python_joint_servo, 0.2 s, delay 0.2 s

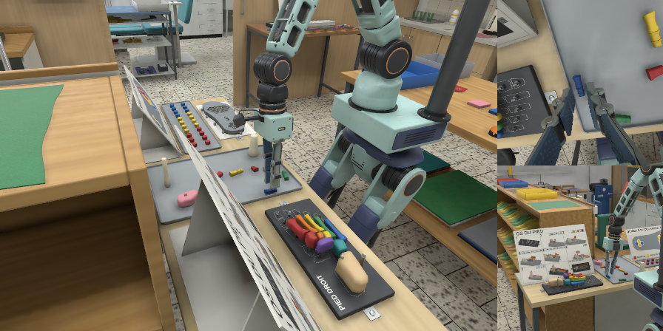R joints 4 29 16 121 0 30 10, 430 108 907, 0 14 -99, 0 -99 -14, 20. Torso joints 390. Base. Camera 764 697 1389, -34 -76 -55, -92 39 3
arm.servo_j([0.074, 0.502, 0.286, 2.119, 0.001, 0.516, 0.175])
arm.gripper.move(0.020)
torso.move(0.390)
base.move(0.000, 0.000, 0.000)

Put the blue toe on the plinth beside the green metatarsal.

arm.servo_j([0.057, 0.542, 0.275, 2.121, -0.009, 0.471, 0.184])
